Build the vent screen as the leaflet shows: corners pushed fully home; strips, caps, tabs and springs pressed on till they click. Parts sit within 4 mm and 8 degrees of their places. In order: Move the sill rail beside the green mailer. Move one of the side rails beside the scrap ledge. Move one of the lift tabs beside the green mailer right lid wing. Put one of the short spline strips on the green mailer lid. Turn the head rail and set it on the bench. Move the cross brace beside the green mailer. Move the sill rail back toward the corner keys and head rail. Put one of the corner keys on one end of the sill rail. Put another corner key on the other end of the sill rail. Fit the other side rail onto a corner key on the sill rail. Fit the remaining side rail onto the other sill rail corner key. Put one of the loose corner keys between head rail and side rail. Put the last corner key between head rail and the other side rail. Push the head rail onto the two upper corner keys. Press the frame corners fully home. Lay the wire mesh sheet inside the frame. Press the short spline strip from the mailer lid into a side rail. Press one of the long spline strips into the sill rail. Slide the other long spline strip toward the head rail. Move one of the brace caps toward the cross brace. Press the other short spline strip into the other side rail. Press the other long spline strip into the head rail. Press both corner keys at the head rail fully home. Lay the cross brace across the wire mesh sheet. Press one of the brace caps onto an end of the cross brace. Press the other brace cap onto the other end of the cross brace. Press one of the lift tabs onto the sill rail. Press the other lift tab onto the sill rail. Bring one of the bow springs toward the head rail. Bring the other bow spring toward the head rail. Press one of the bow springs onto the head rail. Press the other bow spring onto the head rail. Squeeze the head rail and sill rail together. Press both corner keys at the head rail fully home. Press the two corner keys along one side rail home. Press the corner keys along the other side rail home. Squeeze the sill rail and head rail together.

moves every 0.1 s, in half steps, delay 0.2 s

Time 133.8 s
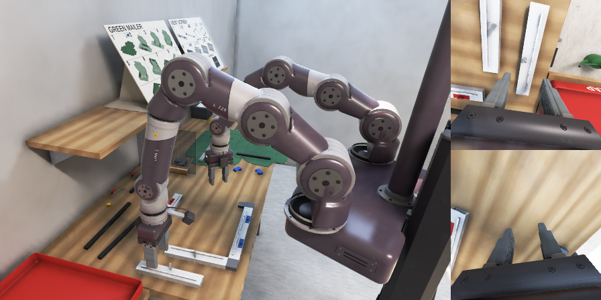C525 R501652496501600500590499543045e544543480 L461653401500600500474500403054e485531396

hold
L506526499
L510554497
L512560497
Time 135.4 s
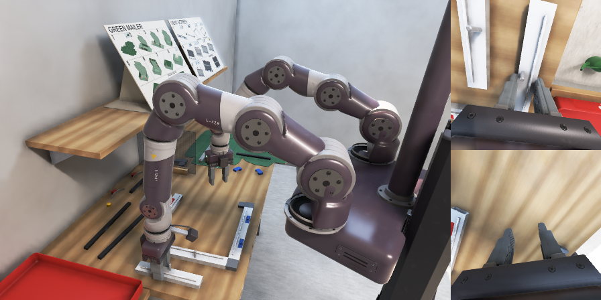C525 R501652496501600500590499543045e544543480 L462665400500600500474500403031e481541397

hold
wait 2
R524498491501512506460 L502468501
R548496478504524511460 L504440508
R572494466505536516464 L514430538500500500500
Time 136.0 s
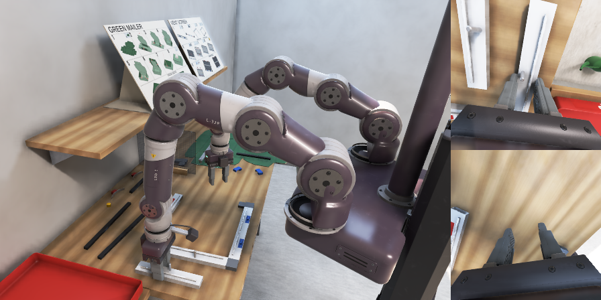C525 R501652496501600500590500543045e544541480 L463665400500600499474500403031e481539397

R585494459505542521500 L527442572
R593496459501546523500 L532466601
R593496459498546523500 L534488615
R591496458495546524500e532476484 L535498621e518504550
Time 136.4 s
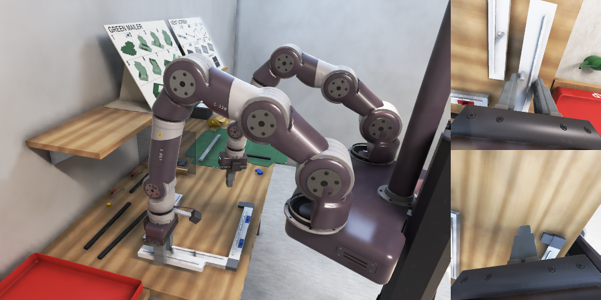C525 R518652488486599505598513513000e550530476 L467652413500600499474499403031e489530406

R585500456492544524500 L534500619e533510579
R569516464491534518500 L536500619502498501500
R548536476493524512500 L535498621
R527548487495512506500 L537500622
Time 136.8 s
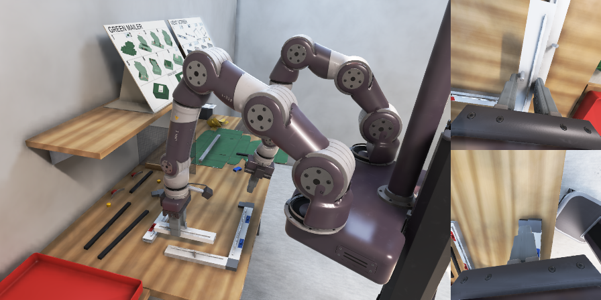C525 R533652480473596507595527485000e554528474 L472652435500600499474499403031e496531422

R508542496 L535500621
R501524498 L536500619
L536500619
L536500619
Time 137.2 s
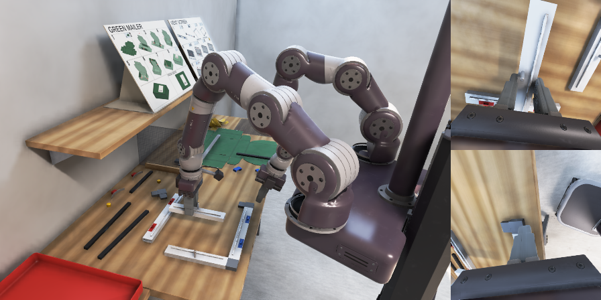C525 R538660478470595507592531477000e551536475 L480652459500600499475499403031e505536436

L536504616503498500500
L529522596
L521542570
L511552538
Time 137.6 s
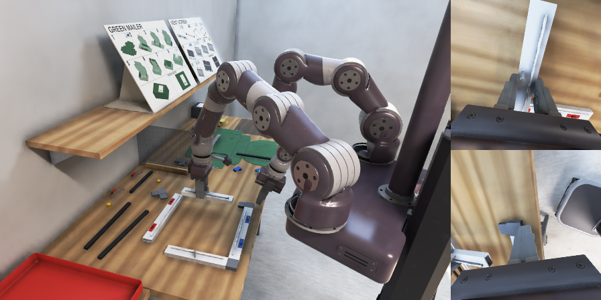C525 R538661478470595507592531477000e551536475 L487653483500600500476500403031e512545446

L505548514
R501498498 L503530500
hold
L501498498
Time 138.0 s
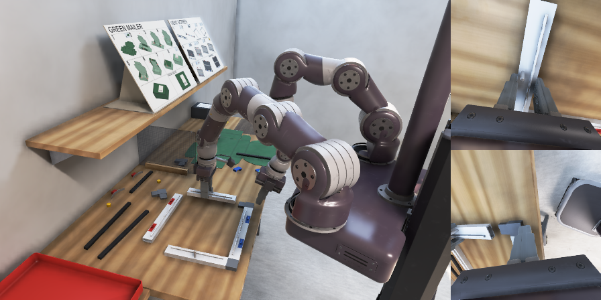C525 R538661478470595507592531477000e551536475 L489663490500600500476500403031e513555449

hold
hold
hold
L500498497
R500500497
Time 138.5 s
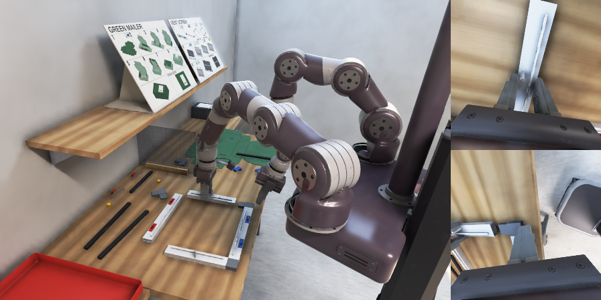C525 R538661478470595507592531477000e551536475 L489663490500600500476500403031e513555449

hold
hold
hold
R502514494502502501500 L505502496500502500500
R503528490 L511506496
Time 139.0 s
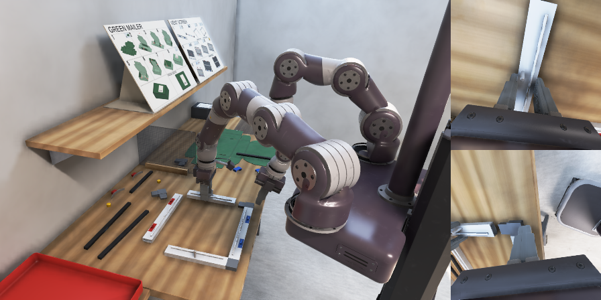C525 R538661478470595507592531477000e550537475 L488663490500600500476500403031e513555449

R502528491 L511508496500502500500
R501516496 L510506497500502500500
R501506498
hold
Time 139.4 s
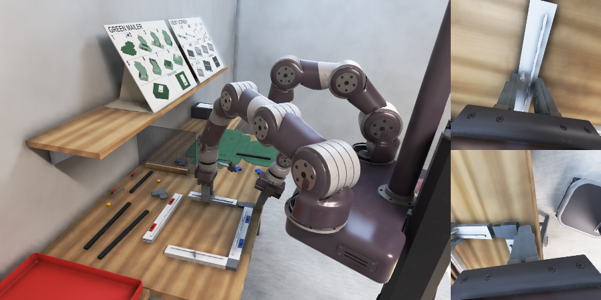C525 R538666476470595508592531477000e548542474 L490665490500600500474500403031e513556450

hold
hold
R497498500 L507498498
R493498500 L510496497500502500500
R493498500 L512498497
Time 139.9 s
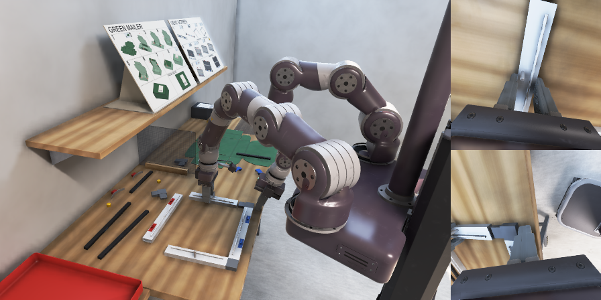C525 R537666477470595508592531477000e548542474 L491665490500600500474500403031e514556450

L512498497
R500498500 L512500497
L514498495498500499500
L512498494
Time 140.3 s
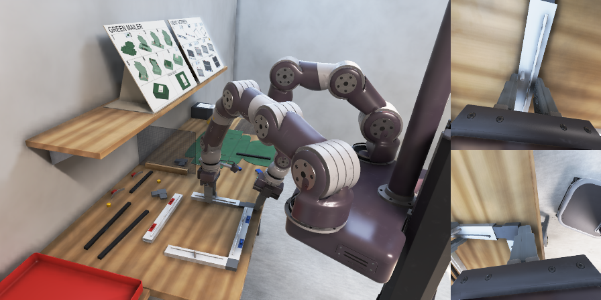C525 R536666477470595508592531477000e548542474 L493665489500600500474500404031e515555450

L512498494
L514498495
L514498495
L514498495500500497500
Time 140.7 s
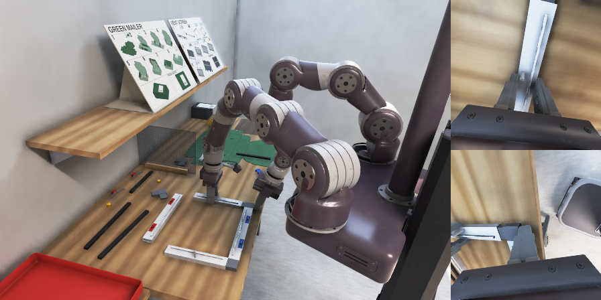C525 R536666477470595508592531477000e548542474 L495665488500600500474500404031e516554450

L514500495
R496500499 L514500495
R493500500 L512500494498500496500
R489498502 L512500494
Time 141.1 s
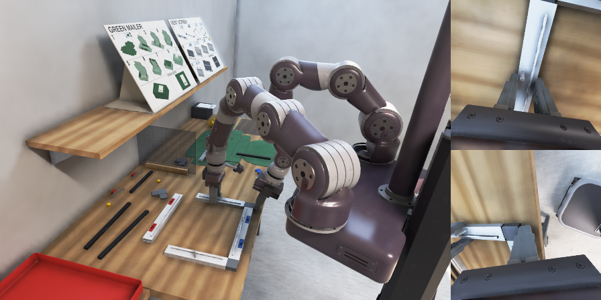C525 R536666477470595508592531477000e548542474 L498665488501600500474500403031e517553451

R486498502 L515500493
L515500493
R485498504
hold
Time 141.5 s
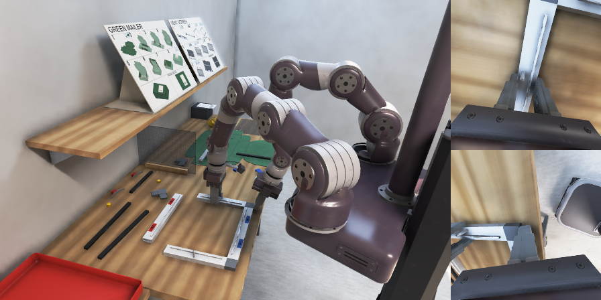C525 R536666477472596507593529476000e548542474 L498665488500600500473500404031e517552451

hold
L513502492
R482498504
L516502492
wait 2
R479498505
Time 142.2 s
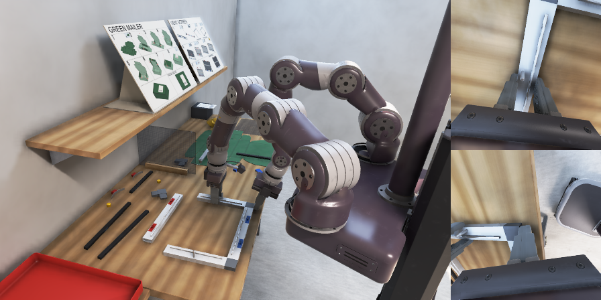C525 R536666477472596507593529476000e548542474 L498665488500600500473501404031e517552451

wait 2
R485498504 L510500493498498496500
R490498503 L508500493
R494498501 L505498494498500499500
R497496500 L504498495500500500514
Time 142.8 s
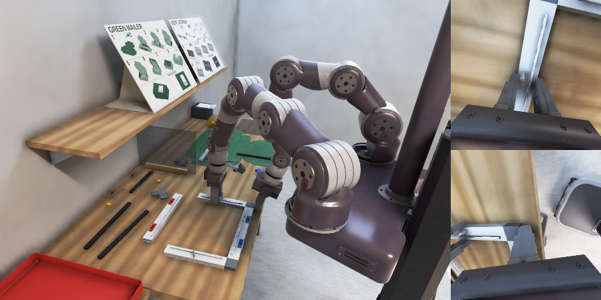C525 R536666477472596507593529476000e548542474 L498665488500600501474501404031e517552451

R502484497
R508472496 L504496495
R512468497 L501474498
R507472498 L501454498
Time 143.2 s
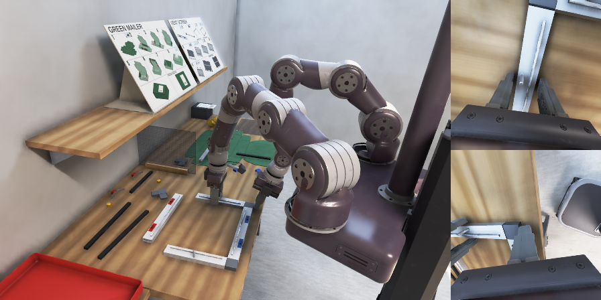C525 R537663477470595508592531477000e549539473 L499664487500600500474501404045e517551451

R504482498 L502448501
L500458500
L501476498
hold
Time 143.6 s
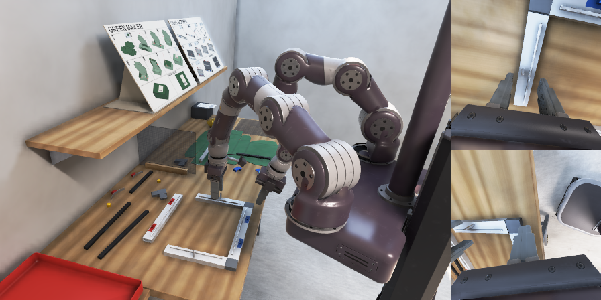C525 R538660476470595508592531477000e551536473 L499656488500600501474501404045e518544449

hold
hold
R502472501499506502500 L496492502506512499528
R502450504496516502540 L492486507510526497500
R502454514493536502540 L487486510516542495500
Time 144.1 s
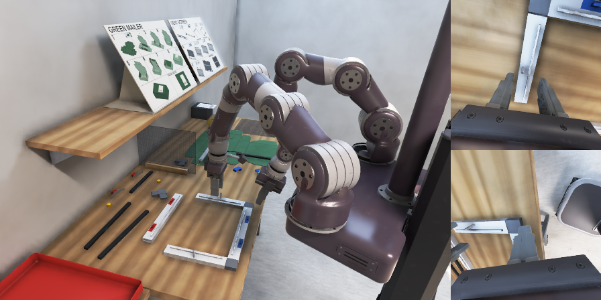C525 R538658477470595508592531475000e551534473 L498654488501600502471502404063e518543448

R503472522489556504540 L483492513520552493500
R501484528488566506540 L479496515524558495500
R501492528488568506533 L478498516526560499500
R501496528487566508500 L477496518528558503500
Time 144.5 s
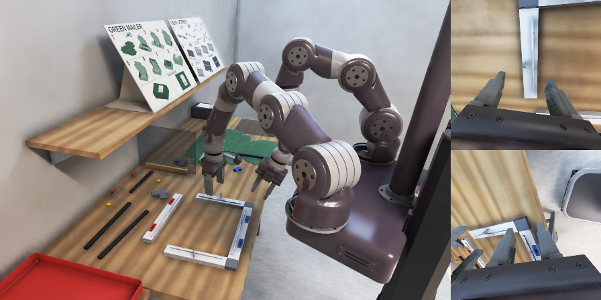C525 R538651480470595511580532449055e556527474 L495653490506599512445513418073e514543445

R503496527487566508500 L477494518528558509500
R505498526488566506500 L478494516528556513500
R505498526488566506500 L478494516529556519500
R504498528487566508500 L477496518528554523500
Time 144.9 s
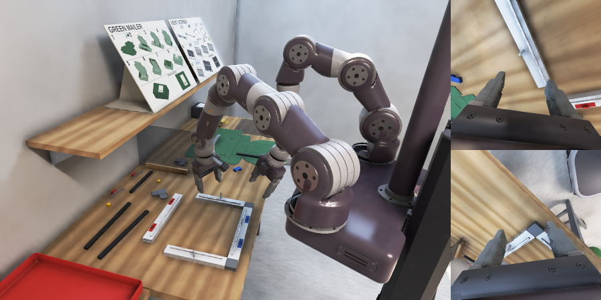C525 R538651486472595517545528415073e557527476 L490652494511596527416524451073e509544443

R504498528487566508500 L475496517525552526500
R504500528487566508500 L477496515524548528500
R504500525487566508500e502502507 L480494513521540525500e489504494
R504498525488566509500e506504512 L484496508516530522500
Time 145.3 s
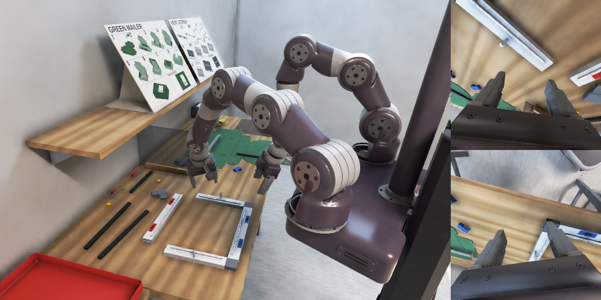C525 R539651492476595520498520402073e558527478 L485652498508591541402514489073e507545440

R504498525487566510500e504502515 L489498504511522516500
R505500526487566510500 L496498502507514508500
R505498526487566510500
R504500525487566510500
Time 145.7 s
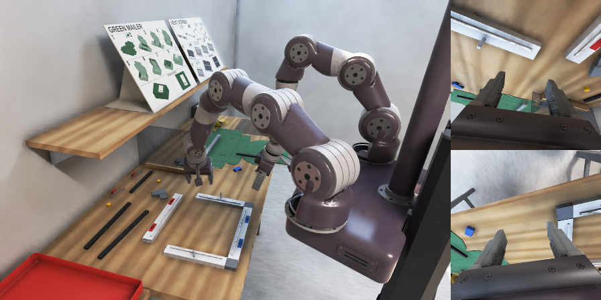C525 R539651498480596522452510413073e559527481 L482651500505587549401501510073e505546439

R504500525487566510500
R504498525489566512500
R503498527489566512500
R504498525489566512500
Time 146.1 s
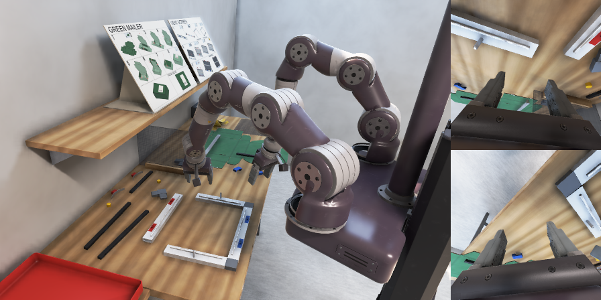C525 R540651503484596522416498445073e561527485 L482651500506587550401500511073e505546439

R504500525489566512500
R504500525489566514500
R504500525489566514500
R504498525488566513500
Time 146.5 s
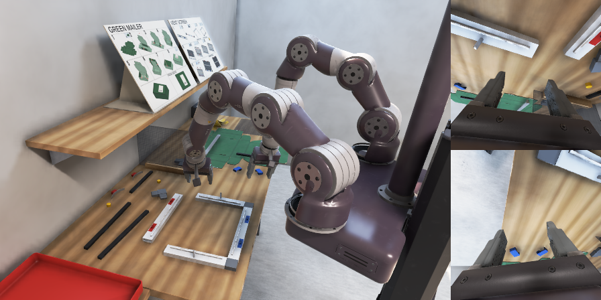C525 R540651509486597521401488491073e563528488 L482651500506587549401500511073e505546439

R502498524489566512500
R502498524488566513500
R502498524488564513500
R502498524488564513500
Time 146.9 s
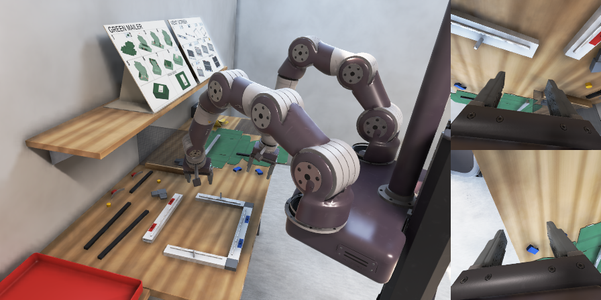C525 R540652515487597519413479545073e564529491 L482651500506587549401500511073e505546439

R504500525488566513500
R502500524488566513500
R501498526488564513500
R502498524487564515500
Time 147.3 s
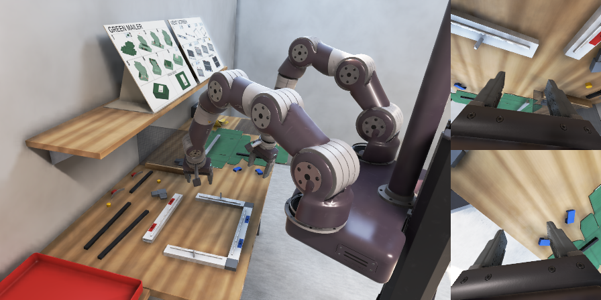C525 R541652520486598517441478577073e566529496 L482651500506587549401500511073e505546439

R502498524488566516500
R502498524489566514500
R502498524488566513500
R502500524487564515500
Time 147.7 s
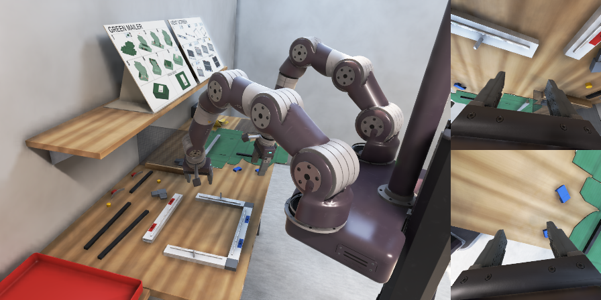C525 R541652526484597515485482597073e568530500 L482651500506587549401500511073e505546439

R501500526487564515500
R501498523489558514500
R501498518492550511500
R502498514494540508500
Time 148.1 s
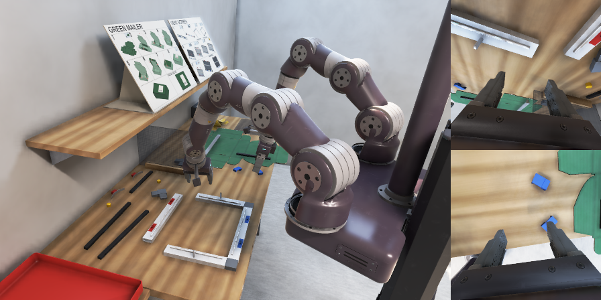C525 R541652531481597514533493594073e569531504 L482651500506587549401500511073e505546439

R503498510494530505500
R499498504498516503500
hold
hold
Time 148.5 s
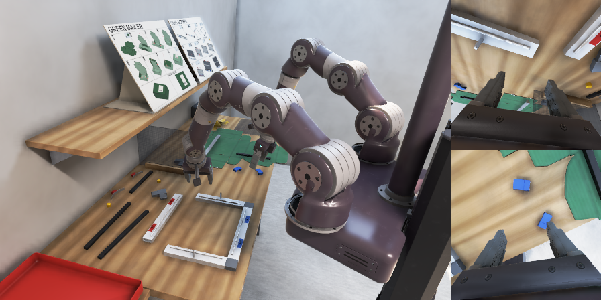C525 R541652534479597514557500582073e569531506 L482651500506587549401500511073e505546439

hold
R502498497
hold
L502498497
hold
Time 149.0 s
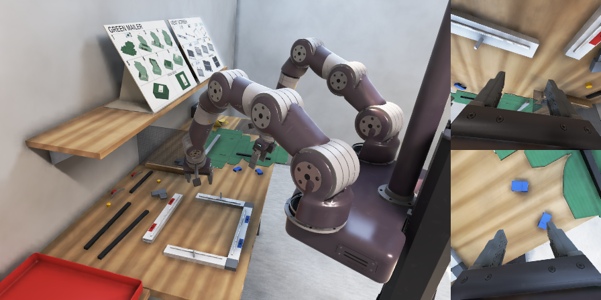C525 R540652534479597515557500582073e569531506 L482651500506587549401500511073e505546439

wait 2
B502498503
B508490514
B516480530
B525470546
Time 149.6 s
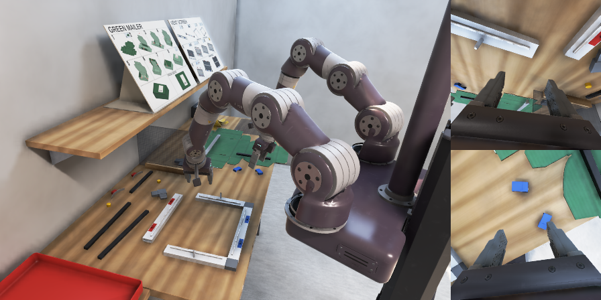C525 R539651535479597515556499583073e568531507 L481651500505587550400500510073e505546440

L501502508499500502500 B533462559
L501502506 B538456567
B541453573
B542453573
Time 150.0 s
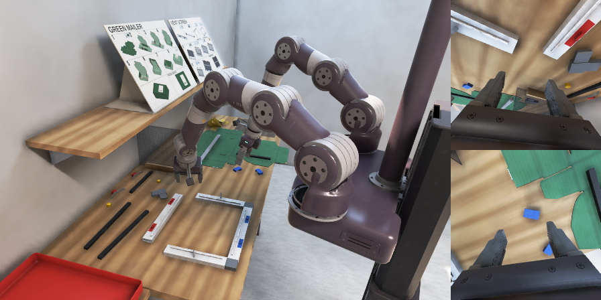C525 R519652544477597511542499591073e552531521 L467651501497587550400500494073e500546444

B540454571
B535459563
B529466553
B522475540
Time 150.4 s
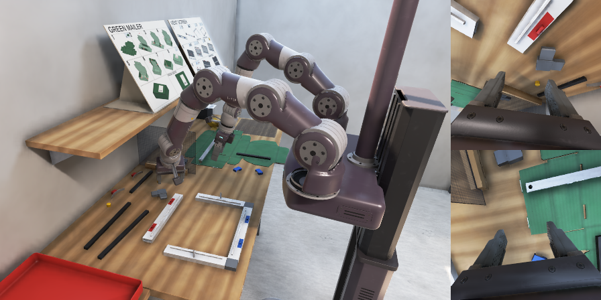C525 R491652552475597506523500597073e529531535 L450651498487587548403500474073e494546450

L505496494 B513485524
hold
hold
hold
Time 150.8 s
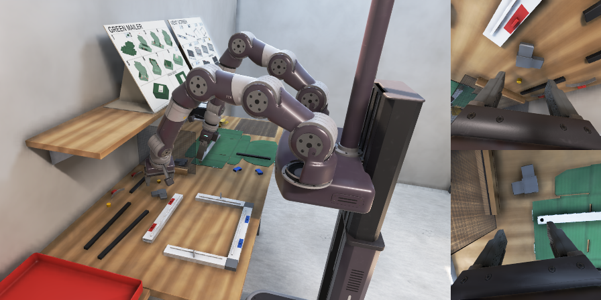C525 R480652552475597504515500599073e519531539 L443651496483587547406500466073e491546451

hold
hold
hold
hold
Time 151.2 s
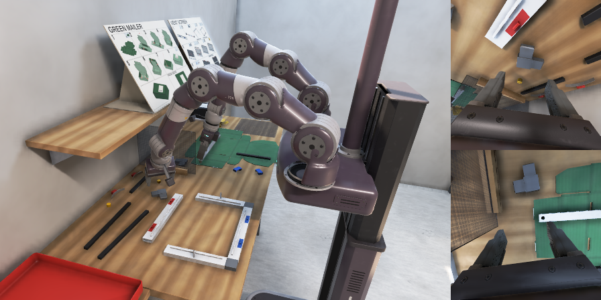C525 R481652552475597504515500599073e519531539 L443651496483587547406500467073e491546451

hold
hold
hold
R488508509 L500514503
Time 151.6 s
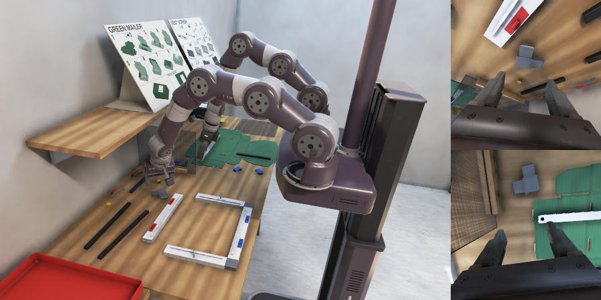C525 R481652552475597504515500599073e519531539 L443651496483587547406500466073e491546451

R474516518499500502500 L501528506
R464520518 L502524504
R458516514 L502508501
R456512510
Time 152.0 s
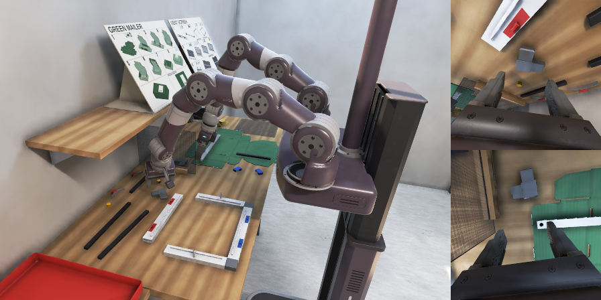C525 R476655555474596504515500599073e517535541 L443655497483587547406500466073e490550452

R450506508
R444506508
R447500511
R458502509
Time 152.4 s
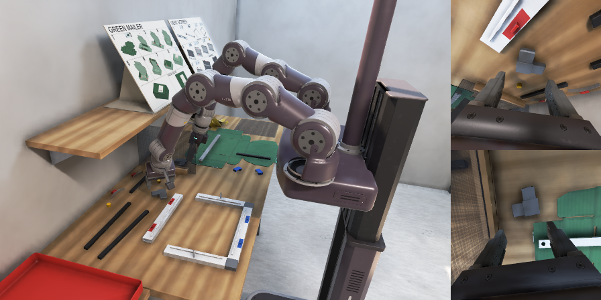C525 R466657557475597504515500599073e513541541 L443655497483587547406500466073e490549452

R475502504
hold
hold
hold
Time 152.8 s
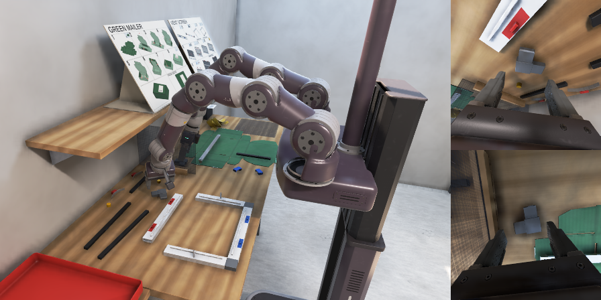C525 R459658558475597504515500599073e511545541 L443655497483587547406500466073e490549452

hold
R500518500 L496518499
R499538502 L493538500503502500500
R499544502500498500500 L491544498
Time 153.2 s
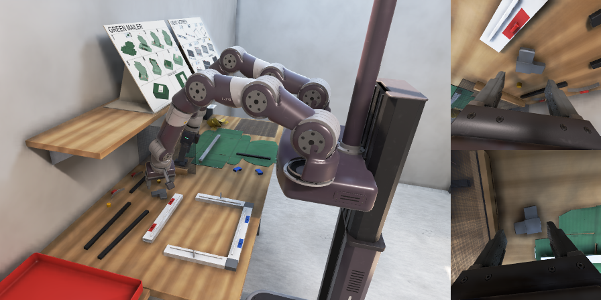C525 R459659558474597504515500599073e511546541 L443656497483587547406500467073e490551452

R499534502 L491532498
R502518501 L497516498
hold
hold
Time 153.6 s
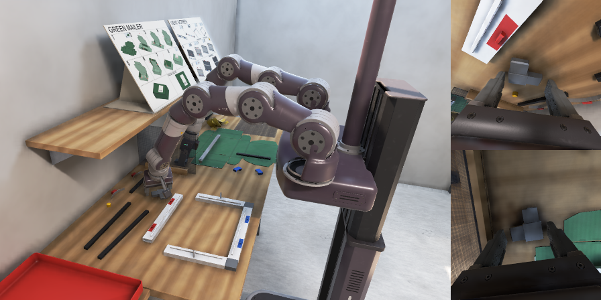C525 R459667559475597504514500599073e510553542 L441664497484586548405501467073e488558452

R504496498500500500460 L501498498499500502460
R501498498500500500460 L501500498500500500460
R501498498500500500460 L501498498500500500460
R501498498500500500490 L503498500500500500490
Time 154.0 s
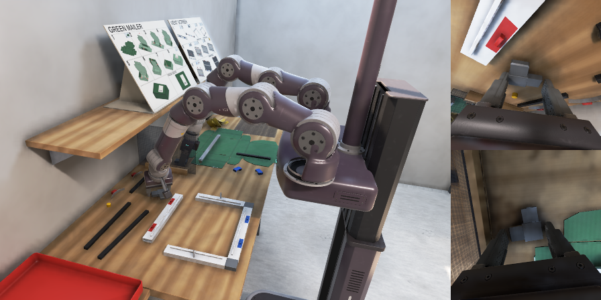C525 R459667559474597504514500599055e510553542 L441664497484586548405500467056e488559452

R501498498500500500490 L503498500500500500490
R503498500500500500490 L504498498500500500490
L502498497
hold
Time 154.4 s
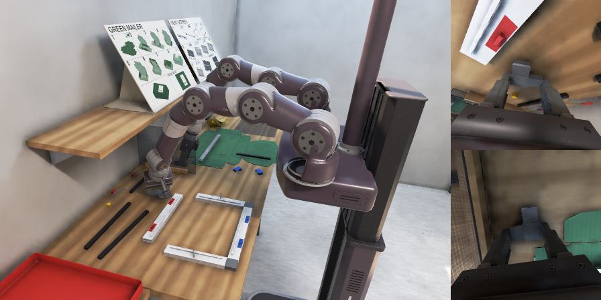C525 R459667559475597504514500599055e510553542 L441664497484586548405500467056e488558452

hold
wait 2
R504468498 L503468500
R512440497 L510438497
R546438492 L538430489
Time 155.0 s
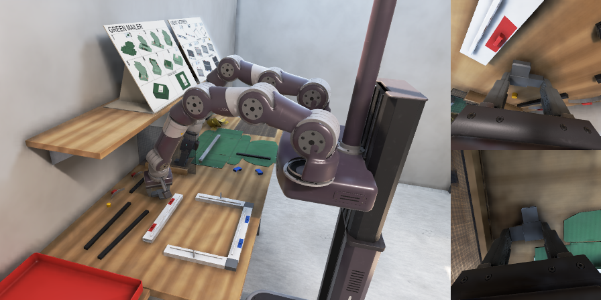C525 R459665559475597504514500599055e510551542 L441662497484586548405500467056e488557452

R582456483 L575446479
R596466481 L593466475
R596470481 L596484474
R596474481 L595496473
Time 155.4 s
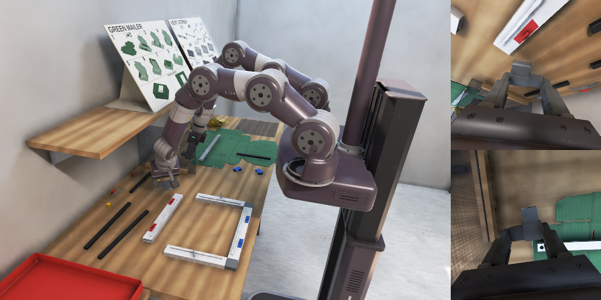C525 R471654557474597504515500599055e515536542 L452651494483586548406499467056e495542450

R601480475 L593500465498494493500
R610484469 L592500456496486489500
R617484467e590480472 L572500449493476482500e518474493
R621482465498498499500 L543502442489462474500e488474496
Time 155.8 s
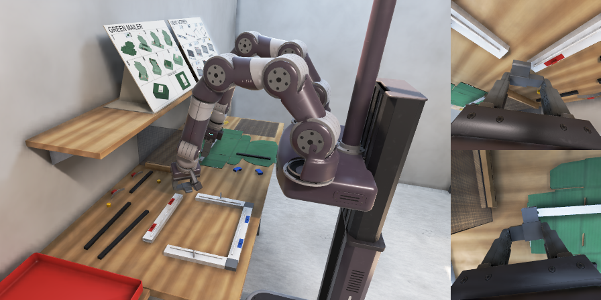C525 R491650552474596504514500599055e530530538 L471651487484587546407502463056e504537448

R601486450500484497500 L512504440487452468500
R565492429501460498500 L495502439485448467500
R530496415501442498500 L490502440484446468500
R501496414498434499500 L490502440483444470500
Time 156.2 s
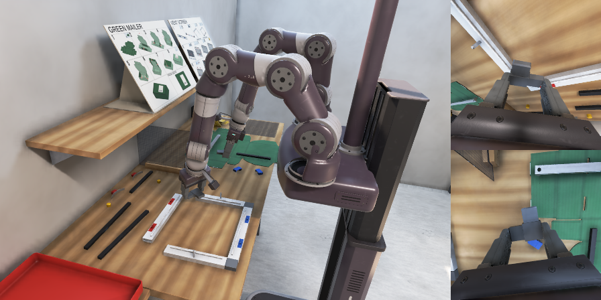C525 R511647542474596501502500600055e547526530 L476651475490593534425516436056e500532447

R487498416498434499500 L490502440483444473500
R482500420498434499500 L488500442481444479500
R485498419499434502500 L488500442480444483500
R487498420499434502500 L488500442478444489500
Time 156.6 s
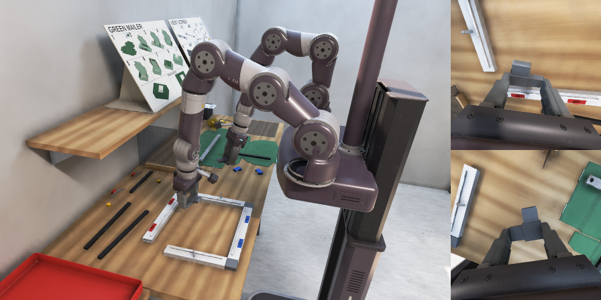C525 R509647524478597488452500588055e544525524 L473651462499598519464517408056e493529444

R485498419499434502500 L490500443476444492500
R482498420500434500500 L489498444474444495500
R475498422498434499500 L489500444474442498500
R462502427497434500500 L488500442473442500500
